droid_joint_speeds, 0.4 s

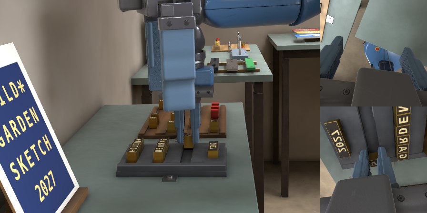R joints -13 5 85 0 -90 -62, 459 -126 864, 0 0 -100, 97 -26 0, 16. L joints 6 22 93 0 -114 -6, 550 265 1028, 0 0 -100, 0 -100 0, 94. Torso joints 815. Base. Camera 630 779 1125, -13 -97 -22, -99 14 -5

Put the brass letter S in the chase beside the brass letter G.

[0.00, 0.01, -0.07, 0.00, 0.05, 0.00, 0.70, 0.00, 0.00, -0.01, 0.00, 0.00, 0.00, 0.00, 0.000, 0.000, 0.000, 0.000]
